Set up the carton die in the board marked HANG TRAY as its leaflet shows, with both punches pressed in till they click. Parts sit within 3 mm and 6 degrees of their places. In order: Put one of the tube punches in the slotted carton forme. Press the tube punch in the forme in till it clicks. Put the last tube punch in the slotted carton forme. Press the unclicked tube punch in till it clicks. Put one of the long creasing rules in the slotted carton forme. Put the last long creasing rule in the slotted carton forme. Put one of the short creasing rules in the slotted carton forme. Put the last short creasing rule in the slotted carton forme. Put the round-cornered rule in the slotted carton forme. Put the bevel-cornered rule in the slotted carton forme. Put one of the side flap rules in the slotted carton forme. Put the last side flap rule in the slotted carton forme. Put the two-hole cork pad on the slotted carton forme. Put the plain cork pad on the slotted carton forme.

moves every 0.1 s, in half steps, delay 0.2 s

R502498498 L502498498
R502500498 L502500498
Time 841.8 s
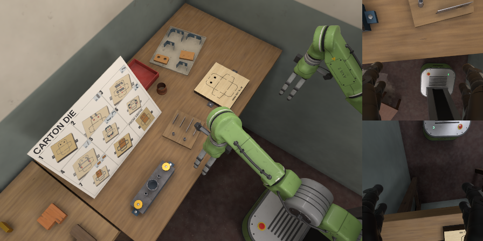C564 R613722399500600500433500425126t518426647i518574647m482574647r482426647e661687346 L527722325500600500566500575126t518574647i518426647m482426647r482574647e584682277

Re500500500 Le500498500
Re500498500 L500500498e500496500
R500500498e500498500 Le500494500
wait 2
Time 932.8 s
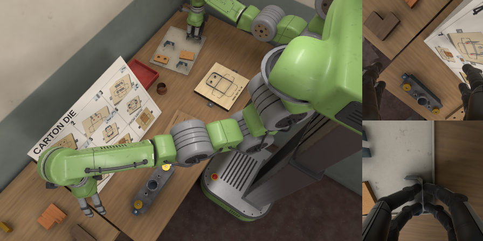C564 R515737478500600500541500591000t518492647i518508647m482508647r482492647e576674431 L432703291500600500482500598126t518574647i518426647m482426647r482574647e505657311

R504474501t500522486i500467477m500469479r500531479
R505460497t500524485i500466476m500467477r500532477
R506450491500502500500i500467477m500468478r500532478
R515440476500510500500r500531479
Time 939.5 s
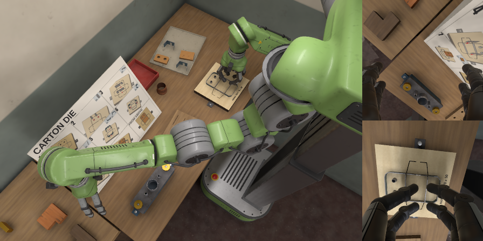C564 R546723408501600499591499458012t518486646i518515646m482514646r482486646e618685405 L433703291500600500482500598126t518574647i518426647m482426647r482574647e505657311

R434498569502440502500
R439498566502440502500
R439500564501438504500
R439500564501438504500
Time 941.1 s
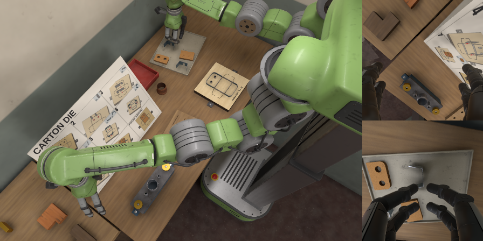C564 R491729465501600499541500591012t518486646i518515646m482514646r482486646e560667430 L432703291500600500482500598126t518574647i518426647m482426647r482574647e506657311

hold
hold
R502514500
R502528500500500502500
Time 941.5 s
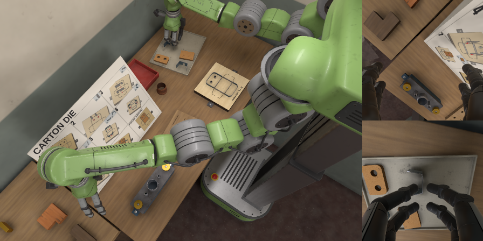C564 R490731465501600500539500592012t518486646i518515646m482514646r482486646e559668431 L433703291500600500482500598126t518574647i518426647m482426647r482574647e505657311

R502526500
R504516501
R504506501
hold
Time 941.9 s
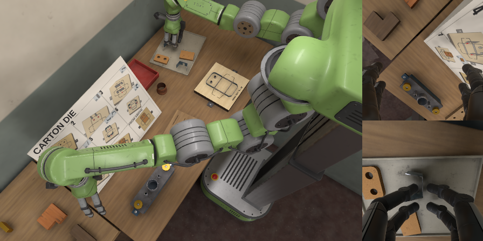C564 R490736465500600500539500592012t518486646i518515646m482514646r482486646e559670431 L432703291500600500482500598126t518574647i518426647m482426647r482574647e505657311

hold
hold
Rt500504500i500495500m500496500r500505500
hold
Rt500504500r500505500
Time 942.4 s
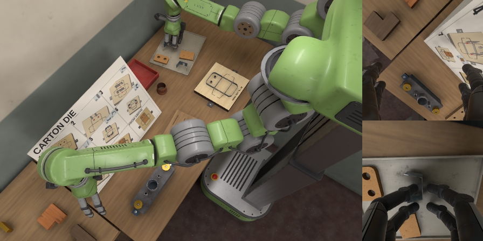C564 R490737465500600500539500592012t518486646i518515646m482514646r482486646e559670431 L433703291500600500482500598126t518574647i518426647m482426647r482574647e505657311

Rt500504500i500495500m500496500r500505500
Rt500504500i500495500m500496500r500505500
Rt500504500i500495500m500496500r500505500
R502492498t500502500i500499500m500496500r500503500
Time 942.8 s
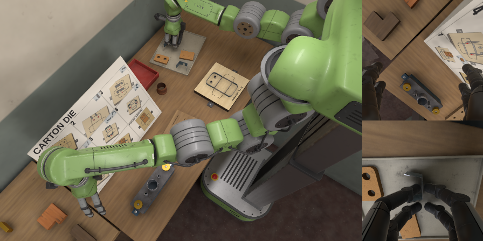C564 R490737465500600500539500592002t518491646i518509647m482510646r482491647e559670431 L432703291500600500482500598126t518574647i518426647m482426647r482574647e505657311

R502480500t500505498i500492496m500493497r500508496
R504466499t500514492i500478488m500480489r500521488
R507456493t500522486i500467478m500469479r500532478
R516454479500514500500t500523485i500466477m500467477r500533476
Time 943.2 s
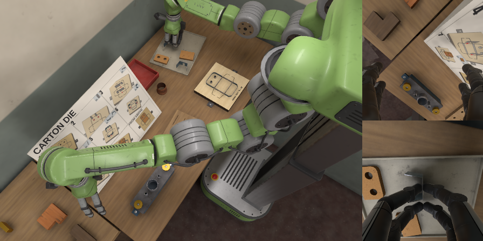C564 R490735465500600500539500592000t518493647i518507647m482507647r482494647e559670430 L432703291500600500482500598126t518574647i518426647m482426647r482574647e505657311

R530458457500540500500r500533477
R537472442500562500500
R538488438500572498500t501522487
R537498442498574498500
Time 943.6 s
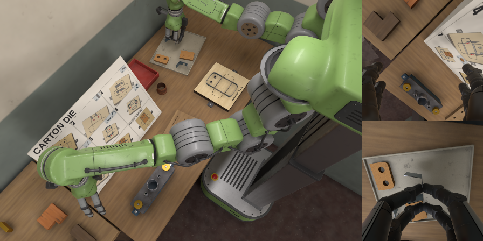C564 R493726460499600500551500586000t518495645i518506646m482506645r482496645e564669427 L432703291500600500482500598126t518574647i518426647m482426647r482574647e505657311

R534502447498574498500
R531502451498574500500
R531500453498574500500
R531500453500574498500
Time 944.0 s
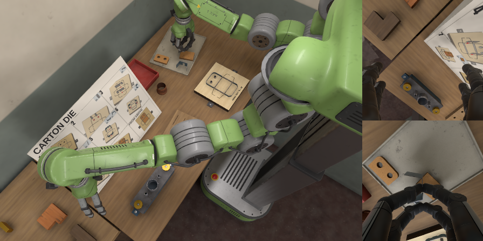C564 R500724447500600501589500546000t519495645i518506646m482506645r482496645e572675420 L433703291500600500482500598126t518574647i518426647m482426647r482574647e505657311

R529500454500574498500
R528500456498574500500
R528500458498574500500
R526500458498574500500
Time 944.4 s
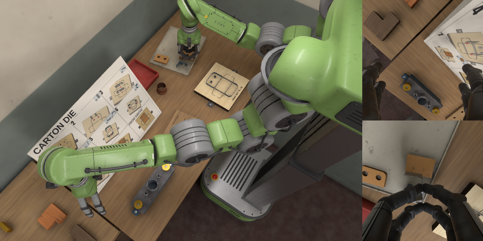C564 R506724437500600501600500492000t519495645i518506646m482506645r482496645e579680415 L432703291500600500482500598126t518574647i518426647m482426647r482574647e505657311

R526500458498574500500
R528500458500572498500e521508486
R528500458500574498500e525498486 Le498500500
R528498456498574500500
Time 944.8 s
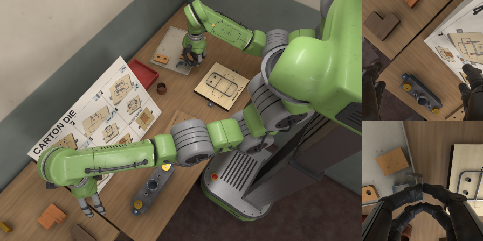C564 R512724428500600500580501440000t519495645i518506646m482506645r482496645e584684411 L432703291500600500482500598126t518574647i518426647m482426647r482574647e505657311

R529500454498574500500
R531500455500574500500
R531500455500574500500
R531500451498574500500
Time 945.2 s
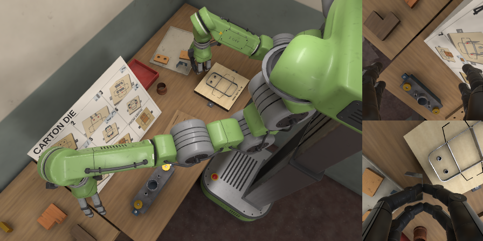C564 R517724418500600500535500406000t519495645i518506646m482506645r482496645e590686408 L433703291500600500482500598126t518574647i518426647m482426647r482574647e505657311

R534500447498574500500
R537506444498572498500
R537518442498568498500
R531530453500554500500
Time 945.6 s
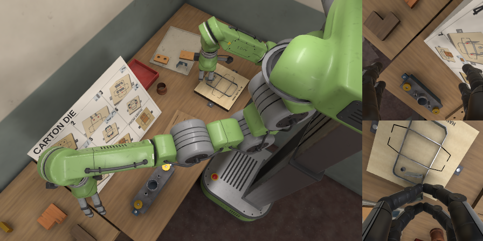C564 R524724407500600500480500402000t519495645i518506646m482506645r482496645e596689406 L432703291500600500482500598126t518574647i518426647m482426647r482574647e505657311

R520536471500530500500
R508528487498512500500
R503512496
R502502500i501466476
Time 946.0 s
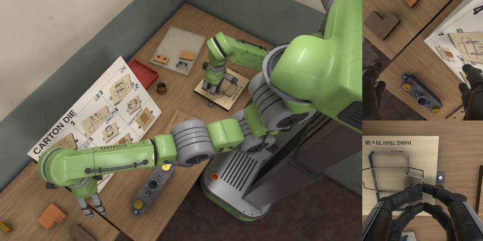C564 R530730397500600500444501417000t519495645i518506646m482506645r482496645e602695405 L433703291500600500482500598126t518574647i518426647m482426647r482574647e505657311

Rt499522486i501466476
Rt499522487i501466477
R506502501498500502500
R506506503495502507500
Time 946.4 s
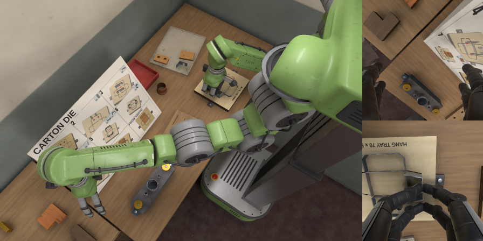C564 R530732396501600500443500418000t518495645i518505646m482506645r482496645e602697405 L432703291500600500482500598126t518574647i518426647m482426647r482574647e505657311

R503506505494502509500
R504504503
R504500499e506494501 Le498502500
hold
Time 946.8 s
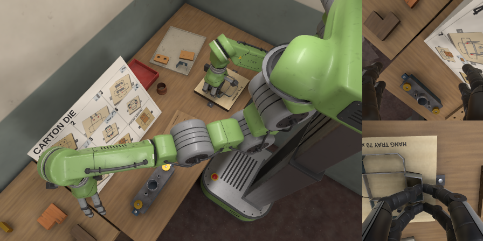C564 R530733397497600497442495418000t518495645i518505646m482506645r482496645e604699405 L432703291500600500482500598126t518574647i518426647m482426647r482574647e505657311

R504502501
R504502501502500498500
R504500503
R504502503504500499500
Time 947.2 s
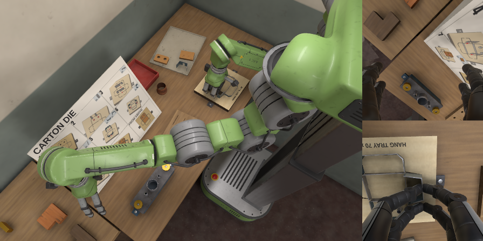C564 R531733397496600496442495418000t518495645i518505646m482506645r482496645e605698405 L433703291500600500482500598126t518574647i518426647m482426647r482574647e505657311

R504502503505500497500
R504500503505500497500
R504502503
R502510498500500502500
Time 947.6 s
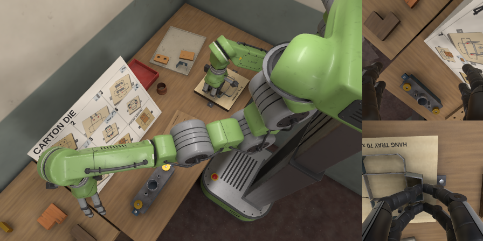C564 R531733397498600499442498418000t518495645i518506646m482506645r482496645e604698405 L432703291500600500482500598126t518574647i518426647m482426647r482574647e505657311

R502512498498500502500
hold
hold
hold
